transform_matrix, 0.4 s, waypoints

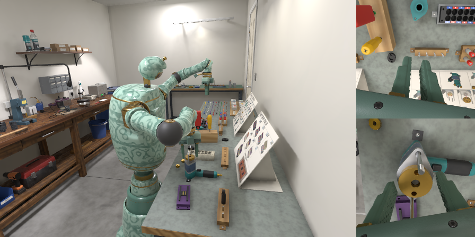R 322 -184 118, 2 0 -100, 96 27 2, 58. L 403 406 326, 0 0 -100, 30 96 0, 14. Base. Camera 419 -1145 613, -15 94 -29, 99 14 -4
right matrix: -0.270 0.963 0.021 0.322 0.963 0.271 -0.001 -0.184 -0.007 0.020 -1.000 0.118; gripper: 0.058
left matrix: -0.955 0.296 0.004 0.403 0.296 0.955 0.001 0.406 -0.003 0.002 -1.000 0.326; gripper: 0.014
base: 0.000 0.000 0.000

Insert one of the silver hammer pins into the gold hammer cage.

right matrix: -0.210 0.978 0.018 0.339 0.978 0.210 0.005 -0.212 0.001 0.019 -1.000 0.180; gripper: 0.049
